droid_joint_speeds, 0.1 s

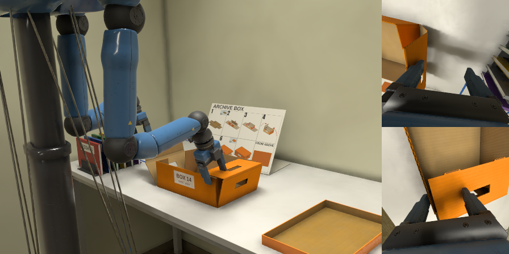R joints -10 -14 113 0 -79 91, 418 -156 115, 34 5 -94, 93 15 35, 75. L joints 25 -11 121 13 -105 -11, 370 297 168, 17 -17 -97, -16 97 -19, 94. Torso joints 787. Base. Camera -442 -1287 617, 55 81 -22, 82 -57 -5

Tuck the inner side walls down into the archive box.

[0.00, 0.00, 0.00, 0.00, 0.00, 0.00, 0.21, -0.49, 0.08, -0.04, 0.35, -0.15, 0.62, 0.00, 0.000, 0.000, 0.000, 0.00]
